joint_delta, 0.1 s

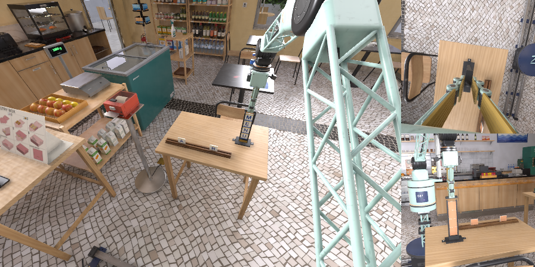R joints -12 51 70 0 59 -78, 971 193 301, 0 0 -100, -100 1 0, 22. Torso joints 205. Base. Camera 59 235 880, 70 22 -68, 30 -95 0

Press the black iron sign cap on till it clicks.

R500504504501493500478 B500500500
